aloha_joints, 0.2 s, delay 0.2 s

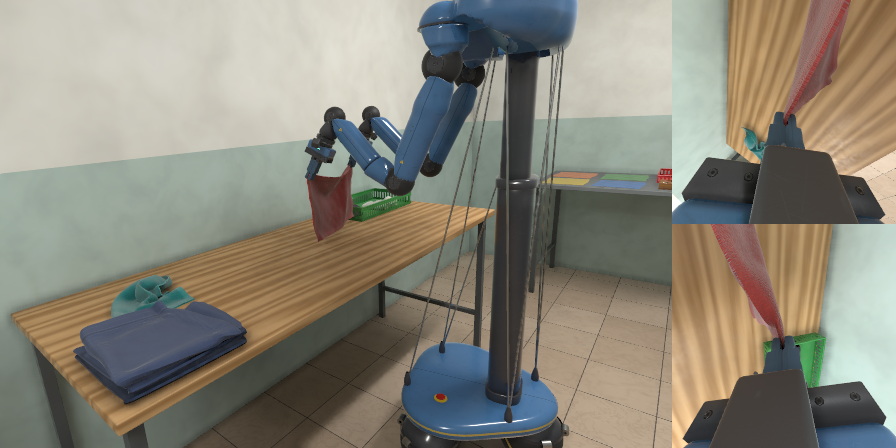R joints -8 17 121 -4 -112 -84, 556 -159 302, 44 0 -90, 90 0 44, 4. L joints -7 16 121 -11 -112 -91, 554 197 302, 44 13 -89, -90 6 -43, 4. Torso joints 767. Base. Camera -211 1449 505, 46 -85 -26, -89 -46 -5
[-0.123, 0.281, 2.115, -0.193, -1.950, -1.591, 0.04, -0.147, 0.292, 2.105, -0.067, -1.949, -1.460, 0.04, 0.767, 0.000, 0.000, 0.000]

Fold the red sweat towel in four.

[-0.114, 0.280, 2.117, -0.191, -1.950, -1.599, 0.06, -0.139, 0.287, 2.110, -0.065, -1.946, -1.463, 0.00, 0.767, 0.000, 0.000, 0.000]
